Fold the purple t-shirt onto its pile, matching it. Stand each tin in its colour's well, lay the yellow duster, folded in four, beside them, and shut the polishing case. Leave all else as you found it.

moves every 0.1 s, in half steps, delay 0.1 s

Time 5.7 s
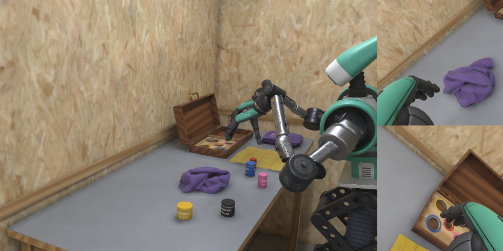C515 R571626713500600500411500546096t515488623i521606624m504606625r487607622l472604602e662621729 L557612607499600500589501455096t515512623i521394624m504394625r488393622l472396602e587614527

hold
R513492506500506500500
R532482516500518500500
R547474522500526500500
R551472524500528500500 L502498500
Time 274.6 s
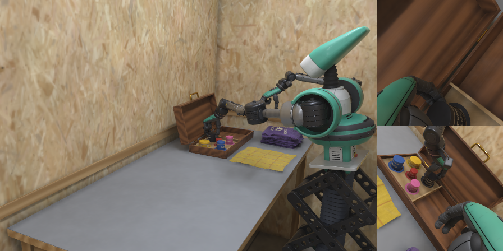C515 R616624784500600500400500509050t515514625i524579626m506579625r490540566l478539559e724587774 L537658775499600501568501427043t515484625i524426626m506426625r490457556l478459551e579602675

L502506500
L500506498
L500508498
L500508498
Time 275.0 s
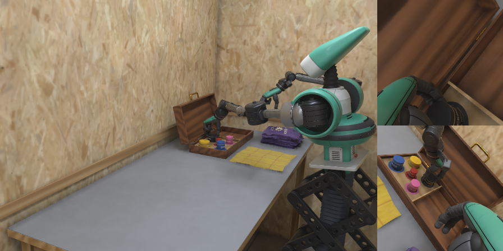C515 R616624784500600500400500509050t515514625i524579626m506579625r490540566l478539559e724587774 L538660775499600501568501427043t515484625i524426626m506426625r490457556l478459551e580603676

L502508500
L500506500
L500506500
L500510500
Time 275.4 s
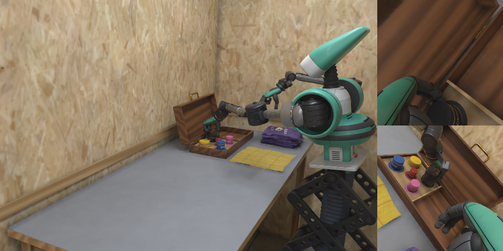C515 R616624784500600500400500509050t515514625i524579626m506579625r490540566l478539559e724587774 L538661775499600501568501427043t515484624i524426626m506426625r490457556l478459551e580603676

L500498500
hold
hold
hold
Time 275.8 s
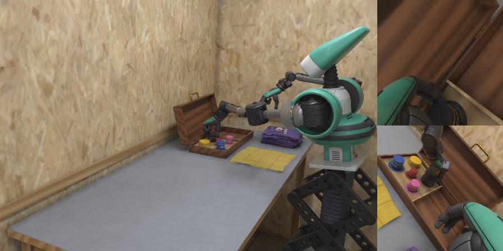C515 R616624784500600500400500509050t515514625i524579626m506579625r490540566l478539559e724587774 L538661775500600501568501427043t515484624i524426626m506426625r490457556l478459551e581603676

hold
hold
R503500494500498500500t500505500i499494500m500495500 L500500500t500493499i499504499m500503499
R506504483500494500500 Lt500499500i500501500m500501500
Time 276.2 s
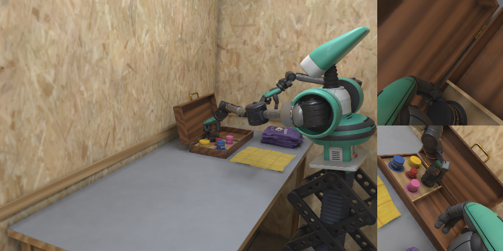C515 R616624784500600500400500509050t515515625i524579626m506579625r490540566l478539559e724587774 L538661775499600501568501427043t515484624i524426626m506426625r490457556l478459551e581603676

R510508468500488500500t500505500i500494500m500495500 Lt500501500i500499500m500499500
R512512454500482500500t500505500i500495500m500495500 L500498498t500501500i500498500m500498500
R515516442500476500500t500504500 L500490498t500502500i500498500m500498500
R515520431498470500500m500499500 L500478498498500500500t500502500i500497500m500497500
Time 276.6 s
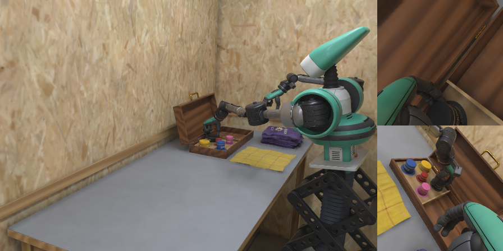C515 R618626777500600500400500499036t515521625i524571626m506572625r490540566l478539559e726586773 L538661775499600501568501427047t515486625i524424626m506424625r490457556l478459551e580603676

R515522428496468499500t501508498i500496499m500497499r500500498l500501499 L502460498t500504500i500494500m500495500r500501502l500501502
R515526428496468499500t500501500i500500499m500499500r500500501l501500500 L506446497500504498500t500496500i500504500m500503500r500503510l501502509
R513526428498468498500i500501500r500500501 L510442487500510498500t500494500m500505500r500503510e460474469
R511526426498466498500r500500501l500500501 L517446476500516500500i500505500m500505500e446474455
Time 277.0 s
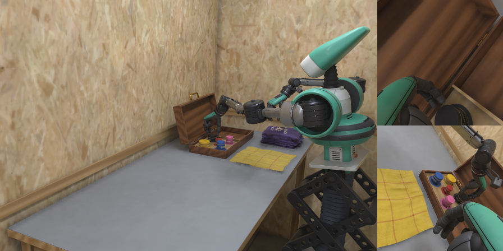C515 R621631762500600498403500477029t515525624i524569625m506570625r490540566l479539559e728585771 L538653775500600500567500426049t515486625i524423626m506422625r490459562l479461556e578601674

R511526426496466499500t500499500 L524456465498522500500t500495500i500504500m500505500l500500502e444480443
R511528426496468499500 L529466460498526498500t500495500
R511528432496470499500 L531470456500530498500
R510526436496470499500 L535474455500534498500t500496499i500503499m500502499l500500499
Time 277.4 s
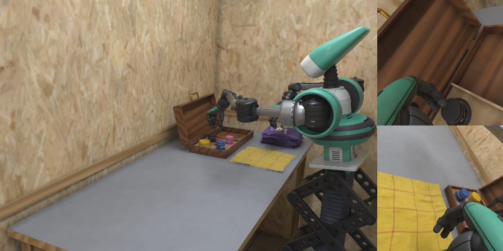C515 R623636749502600497410500457032t515524624i524570626m506570625r490540566l478539560e726586772 L542645769499600499557500418037t515480625i524428626m506428625r490460566l479461560e567597664

R507526441496472499500 L534478453500534498500t500498500i500500499m500501500l501500500
R505526445498474498500 L535482455500534498500t500498500i500501500m500501500
R506526449498476498500 L535488457500534500500t500497500i500502500m500501500
R506526451498478498500 L535496461500534500500t500499500i500501500
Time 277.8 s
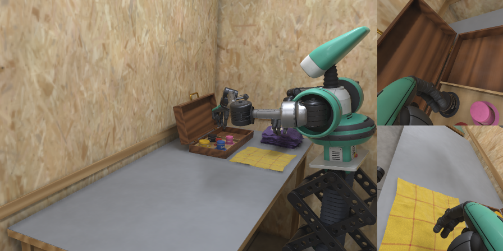C515 R625642735504600495422500438032t515524624i524570626m506570625r490540566l478539560e722589775 L550639758499600500533500406032t515477624i524430625m506430625r490460566l479461560e559597652

R504526453498478498500 L536504467500534500500
R504526453498478498500 L535512471500534502500i500499500
R504526453500478498500 L535520473500534502500
R504526453500478498500 L535526475499534504500
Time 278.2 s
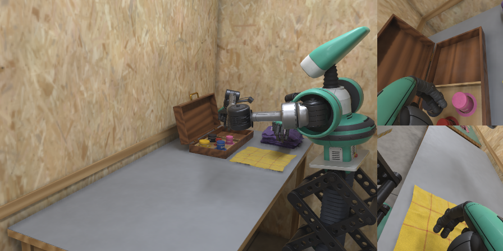C515 R626648725506600495433500426032t515524624i524570626m506570625r490540566l478539560e716594778 L557641751497600501509501400030t515476624i524431625m506430625r490460566l479461560e556600644

R504526453498480498500 L535528475501532504500
R504526455498480498500 L537528477501532504500
R505522457498480498500 L535528477501532504500
R503520463498482500500 L535528477501534504500
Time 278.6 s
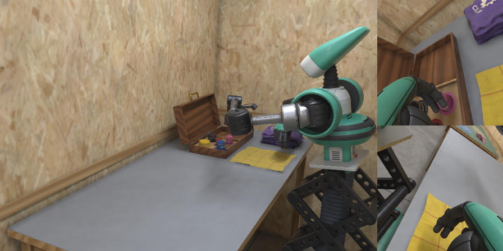C515 R627653715508600495444500417032t515524624i524570626m506570625r490540566l478539560e708601780 L565647747494600502486501401030t515476624i524431625m506430625r490460566l479461560e556603639

R503514475500488500500e476510503 L535528475501534504500
R502508484500494500500 L535526477501532504500
L534524480500530502500
L526522483500526502500
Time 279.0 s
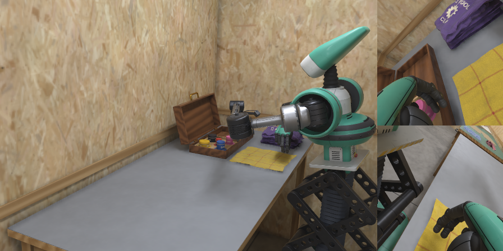C515 R627656710509599495451500413032t515524624i524570626m506570625r490540566l478539560e703604780 L572652742492600504463500407030t515476624i524431625m506430625r490460566l479461560e556607636

L519516488500518502500
L511508493500510502500
L505504495
hold
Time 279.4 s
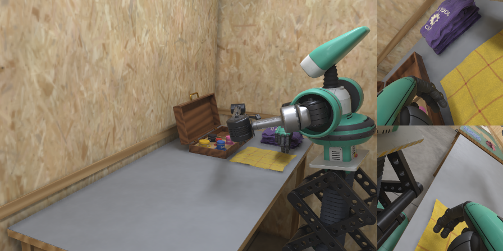C515 R627656710509600495451500413032t515524624i524570626m506570625r490540566l478539560e703604780 L575655740491599505453500412030t515476624i524431625m506430625r490460566l479461560e556609634

L502500500
hold
R500500500
R500504500 L500502500
R500510498 L500508500
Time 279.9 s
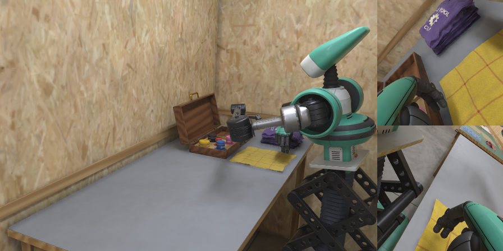C515 R627656710509600495451500413032t515524624i524570626m506570625r490540566l478539560e703604780 L575656740491599505453500412030t515476624i524431625m506430625r490460566l479461560e556609634

R498518498 L500518498
R496526497 L499526496
R496536497 L498536496
R496542497 L498542496
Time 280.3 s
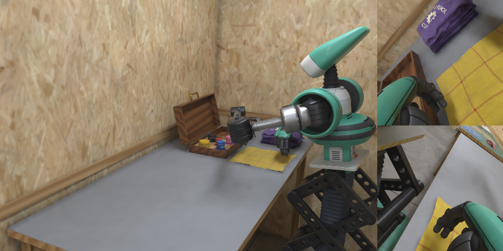C515 R627660710509599495451500413032t515524624i524570626m506570625r490540566l478539560e702606780 L575659739491599505453500412030t515476624i524431625m506430625r490460566l479461560e556611634

R496538497 L499540496
R496532497 L501532496500502500500
R498522498 L499522496
R500514498 L500512498
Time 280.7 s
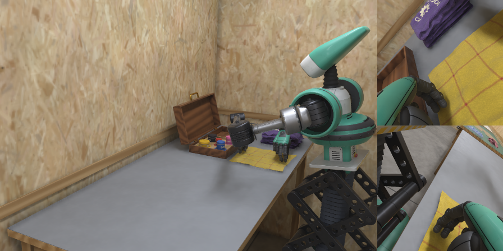C515 R626667709509599495451500413032t515524624i524570626m506570625r490540566l478539560e701609780 L575667738491599505452500412030t515476624i524431625m506430625r490460566l479461560e557614633

L500504500
hold
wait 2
R500500500 L500500500
R500502500 L500502500
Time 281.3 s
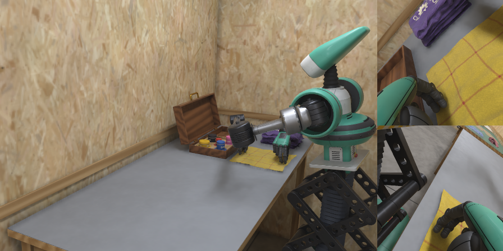C515 R626669709509600495451500413032t515524624i524570626m506570625r490540566l478539560e700610779 L575669738491599505452500412030t515476624i524431625m506430625r490460566l479461560e558615633

R500504500 L500504500
R502506500 L500506500
L500506500
R502504500 L500504500
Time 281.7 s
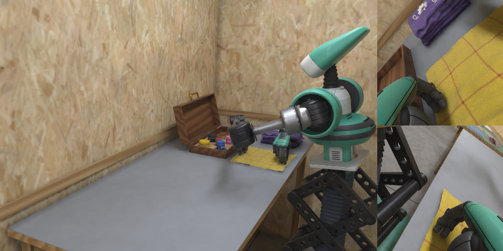C515 R626670709508600495451500413032t515524624i524570626m506570625r490540566l478539560e700610779 L575670738491599505452500412030t515476624i524431625m506430625r490460566l479461560e558615633

R500506500 L500504498
Rm501500501 L500506498
Rm501501501 Li500499501
hold
R502504500
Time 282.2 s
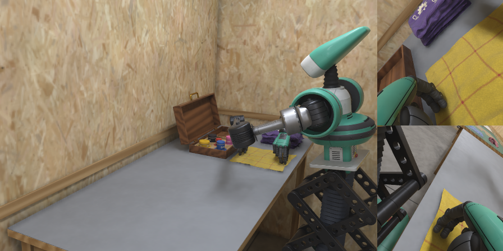C515 R625670709508600495451500413032t515523624i524570626m507569625r490540566l478539560e700610779 L575670738491599505452500412030t515476624i523431625m506430625r490460566l479461560e558616633

hold
Rt500503500i500498500m500500501 Lt500498500i500501500
Rt501511498i500494499m500496499r500500498l501500498 Lt500493499i500503500m500502500r500500499l500500499
Rt501519495i499491498m499492498r500500497 Lt501488497i500506499m500505499r500500497l500500497
Rt501519495i499491498m499491498r500500497l501500497 Lt501487496i499507498m500506498
R500502502t501516495i499491498m499492498r500500497 L498504498t501483495i499510497m500509497r500500497l501500497
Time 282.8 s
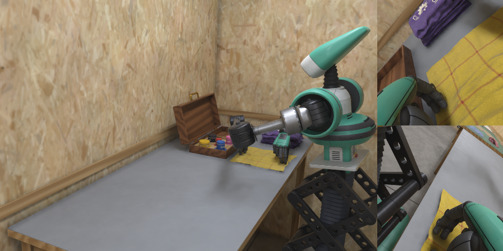C515 R626671709508600495451500413018t516532623i523565625m506565624r490540565l479539558e701611779 L575670738491599506452501412022t516470623i523433625m506432625r490460565l479461559e558616633

Rt501508498m500495499r500500497l501500497 Lt501488496r500500497l501500498
R500502500t500500501i500497500m500498500r500500497 L500502500t500493498i500505499m500504499r500500497l501499498
Rt500497502i500499500m500500501r500500497l500500498 L500502500t498516505i501493503m500495503r500499503l500500503
R500504500t499495502r500500497l500500498 L500504500i502490504l500499503
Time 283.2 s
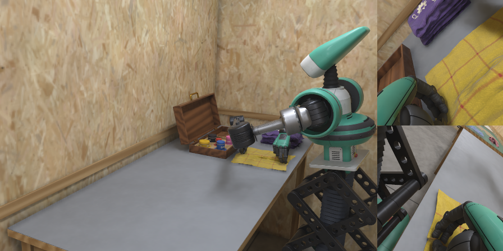C515 R626671709509600495451500413000t516544620i523558624m506558622r490540561l479539555e701611779 L575670738491599505452500412000t517454619i523442623m506441622r490460561l479461555e558616633

Rt499495502i500501501m501501502l500500498 Li502489504
Rt499495502m501502502r500501499l500501499 Li502489503m500498501r500500502l500500502
Rt500495502i501502501r499502500 Li501489502
Ri501503501m500503502l500501501 Lt500499500i501495501m500502500
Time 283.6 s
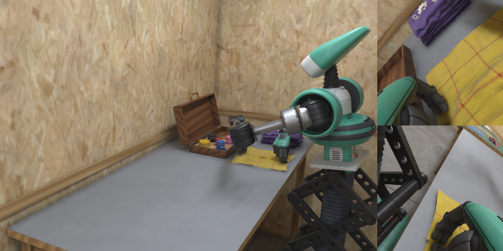C515 R626671709508600495451500413003t516540622i523557624m506557623r490540559l479539553e700611779 L575670738491599505452500412018t515470624i523439625m506435625r490459565l479460558e558616633

Rt500494502i501504501m500504502r500500503l500500503 L502506500i501497501m500501500
Rt499493502i500505501m500505502r500500504l500499503 Lt501495499i500501500m500502499r500500499l500500499
Rt499492502m500506502r500499503 Lt501491498i500503500m500503499r500500497l500500497
R502504502t499494502i500501501m500503502r500500502l500500502 Lt502484495i499506498m500507497
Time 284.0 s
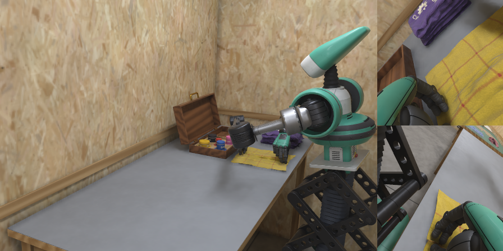C515 R626671709508600495451500413007t516537623i523560624m506558623r490541561l478540555e700611779 L575670738491599505452500412017t515469624i523438625m506436625r490459566l479460559e558616633

Rt499494502m500503502r500500502 Lt502479492i499510497m499510496r500500497l501500497
R500504500t499497501i501501501r500499504l501500503 L498504498t502484494r500500497l501499498
R500500500t500504499i500499499m500499500r500499502l501499502 L500498500500500500500t501492497l501499498
Rt500508498i500497499m500498500r500500497l501500498 Lt501494498i499506499m500503500r500500497l500500498
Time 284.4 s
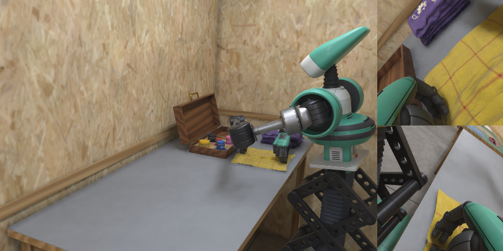C515 R626670709508600495451500413011t515535624i524561626m506560624r490540565l479540558e701611779 L575670738491599505452500412000t516452619i523444623m505445621r490460561l479460555e558616633

Rm500497499r500500497 Lt501493497i499507498r500500497l500500498
Rr500500497 L500500500t501492497i499507498m500504499l500500498
R500500500i500499500r500500497l500500498 Lt501491497i499508498m500504499r500499497l500499498
Rl500500498 Lt499515505i500493502m501492503r500500507l500501506
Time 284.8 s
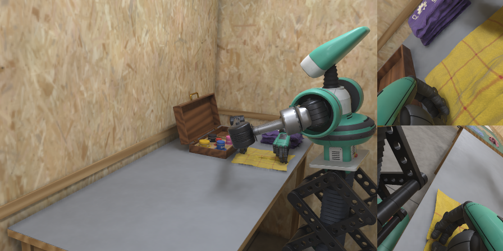C515 R626670709509600495451500413001t515542622i523559625m506558624r490540562l479540556e701611779 L575670738491599505452500412000t516452620i523445624m505447622r491460558l479460553e558616633

Rt500498501i500501500m500501501r500501497l500501498 L500500500i500492502m501492503
Rt500497501r500501499 L500494500t499514504i500489502m501492503
Rt500496501r500501500l500500501 L500488500m500497501
Rr500500502 L495486495499496496500t500507500i500490500m500494500l500500501
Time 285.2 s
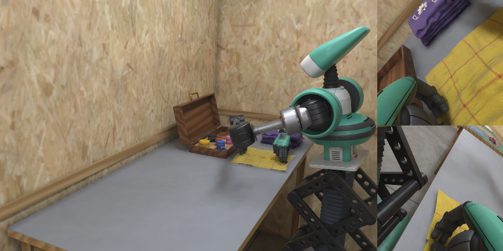C515 R626670709509600495451500413003t515541623i523559625m506558624r490541559l478541554e700611779 L575670738491599505452500412012t515466624i523439625m506439625r491460565l479461559e558616633

Rt500498501m500502501r500500503l501499502 L493486489501492490500t500510500m500491500
Ri500501501l501499502 L490492483500490486500
Rt500499501r500500502l501500502 L490500483500492488500t500505500
Rr500500502l500500502 L493504489501494492500
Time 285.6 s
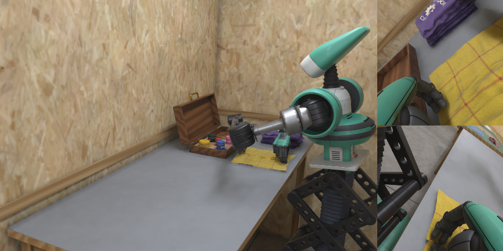C515 R626670709508600495451500413006t515538624i524560625m506558624r490541562l479539556e701610779 L574667736498600505457503410031t515476625i523429625m506430625r491460566l479461560e557615630

Rm500501501 L495508495
Ri500499500m500500501 L500508498
Rr500500501 L502508500
Rl500500501
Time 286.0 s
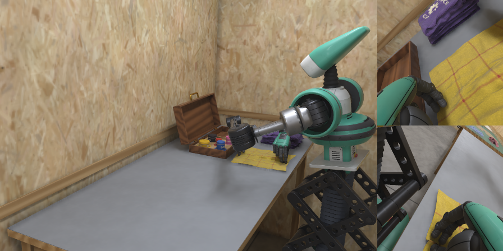C515 R626670709508600495451500413007t515538624i524560626m506558625r490541564l479540558e701610779 L573669735500600505459505409032t515477624i523429625m506430625r491460566l479461560e557616628

L500502500
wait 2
Rt500507498i500497499m500497499 L502502500
R500504500t502517494i499491497m500492497r500500498l501500498 L506504501
R500506500t503527487i498486494m499487493r500500497 L508506503
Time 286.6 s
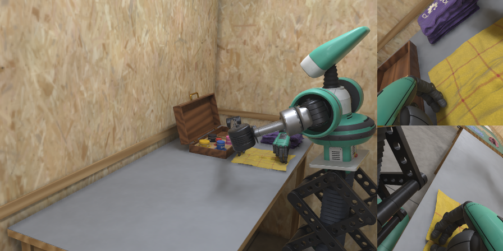C515 R626670709508600495451500413005t515538624i524559625m506558625r490541565l478540559e701610779 L573669735500600505459505409032t515477624i523429625m506430625r491460566l479461560e558617628

Rt504528485i497486494m499487493l501500497 L506508501
R502504500r500500497
Rl500500498
R500506502r500500497l500500498 L500508500
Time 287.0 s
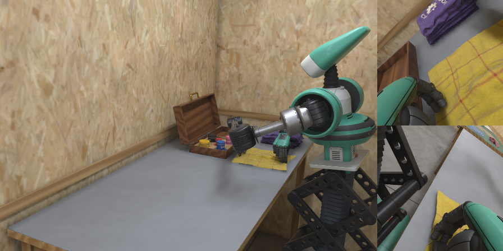C515 R626671709508600495451500413000t514544622i523555624m505555623r490541561l479540556e700611779 L574670735500600505458505409033t514477624i523429625m506430625r491460566l479461560e558617628

Rl500501498 Lt502499500
Rr499501497l500501498
Rl500501498
Rl500501498 Lm500501500
Rr500501498 Lt502493499i500503499m500503499l500500499
Rl500501499 Lt501499500i500502500m500502500l501500500
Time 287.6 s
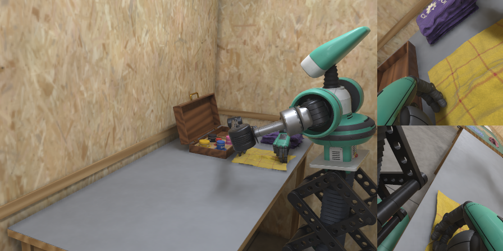C515 R626671709508600495451500413000t514544622i523555624m505555623r490541557l478541552e701611779 L574670735500600505458504409032t514477624i523429625m506430625r491460566l479461560e558617629

Rr500501499 Lt501496500i500502500m500502500
Rr500501500 L500506500t502489497i500505499m500505498r499500498l500500498
Lt501500500i501500500m500501500r499500500l500500501
Lt501494499i500503499m500504499r500500499l500500499
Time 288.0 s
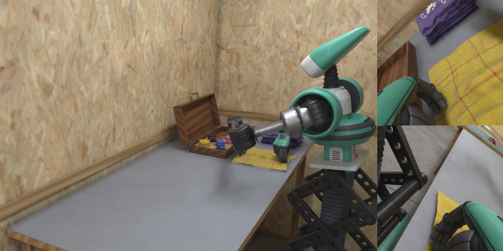C515 R626671709508600495451500413000t514544622i523555624m505555623r490542556l478542551e701611779 L574670735500600505458504409021t515470623i523434625m506435624r490460565l479461558e558617629

Lt500505502i500499501m500499501r500500501l500500501
R500504500 Lt500501501i500501500m500501500
Lt501490498i499506499m500505499r500500499l500500499
R500506502 Lt500503501i500499500m500499500r500500501l500500501
L500506500t500495499i500503499m500503499r500500499l500500499
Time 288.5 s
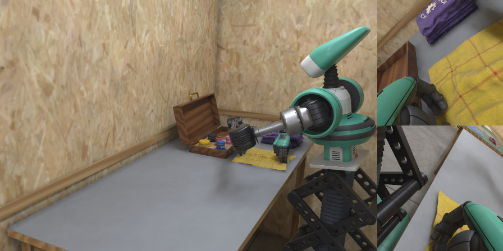C515 R626671709508600495451500413000t514544622i523555624m505555623r490543556l478542551e701611779 L574670735500600505458504409014t516466622i523437624m506438624r490460565l478461559e558617629

L500506500t499505502i501498501m500499501r500500501l500500501
Lt500502501
Lt501492498i499504499m500504499r500500499l501500499
Lt500504501i500501500m500500501r500500501l501500500
Lt500502501m500501500
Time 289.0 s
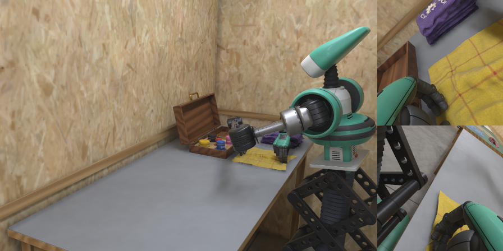C515 R626671709508600495451500413000t514544622i523555624m505555623r490543556l478542551e701611779 L574670735500600505458505409013t515465623i524436625m506438625r490460565l478461559e558617629

Lt500498500i500502500m500502500r500500499l500500499
Lt501491498i499506499m500505498r500500497l500500497
L498508498t501492498i499505499
Lt501488496i499507498m499507497r500500497l501499497
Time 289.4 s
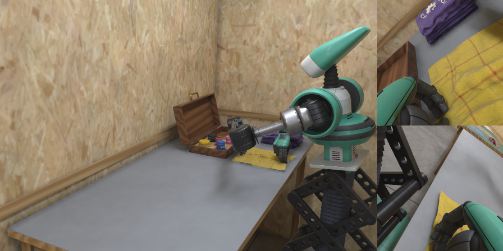C515 R626671709508600495451500413000t514544622i523555624m505555623r490543556l478542551e701611779 L574670735500600505458505409006t516461622i523439624m506441624r490460564l479461558e558617629

L498506498498500500500i499506498r500500497
L498508498t502485493i499509497m499509497l501499498
Lt503480490i498511496m500510495r500500497l500500498
Lt503480490i498512496m500510495l500500498
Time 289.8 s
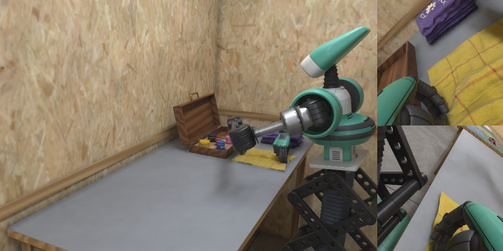C515 R626671709508600495451500413000t514544622i523555624m505555623r490543556l478542551e701611779 L574671735500600505458505409000t516455621i523443623m506445623r490460561l479460555e558617629

Lt503480490m499510495r500499497l500500498
Lt503479489i498513495l500499498
Lm499511495
Lt504479489i498513495r499499499
